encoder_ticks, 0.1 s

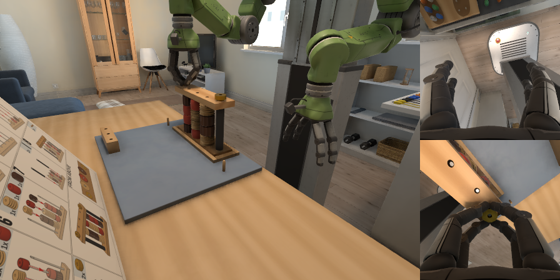R joints -15 -38 63 92 111 159 166, 358 -125 962, 0 0 -100, 76 -65 0, 0, tips 19 -8 146, 18 7 145, -18 7 146, -18 -8 145. L joints -2 -45 -11 138 30 -99 108, 141 196 808, 0 0 -100, -26 -97 0, 126, tips 18 74 147, 18 -74 147, -18 -74 147, -18 74 147. Torso joints 793. Base. Camera 665 528 1095, -47 -77 -43, -85 52 0
1880,1611,2767,3092,3306,3854,3936,0,19,-8,146,18,7,145,-18,7,146,-18,-8,145,2021,1536,1928,3617,2390,921,3275,126,18,74,147,18,-74,147,-18,-74,147,-18,74,147,793,0,0,2048

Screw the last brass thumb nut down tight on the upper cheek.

1880,1608,2773,3086,3313,3845,3903,0,18,-8,146,18,7,145,-18,7,145,-18,-8,145,2022,1536,1928,3617,2390,921,3274,126,18,74,147,18,-74,147,-18,-74,147,-18,74,147,793,0,0,2048
